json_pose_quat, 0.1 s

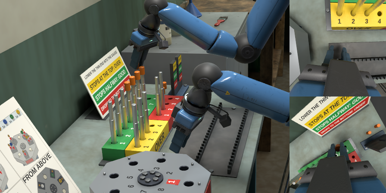R 609 -191 174, 39 -15 -91, -47 -88 -6, 17. L 419 174 63, 39 -12 -91, -30 -95 0, 28. Base. Camera 219 1328 681, 22 -90 -37, -98 -21 -8
{"right": {"position": [0.609, -0.191, 0.174], "rotation": [0.025, 0.946, -0.243, 0.212], "gripper": 0.017}, "left": {"position": [0.419, 0.174, 0.063], "rotation": [0.032, 0.967, -0.148, 0.205], "gripper": 0.028}, "base": [0.000, 0.000, 0.000]}

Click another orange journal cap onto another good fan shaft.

{"right": {"position": [0.609, -0.147, 0.200], "rotation": [0.018, 0.961, -0.186, 0.205], "gripper": 0.000}}
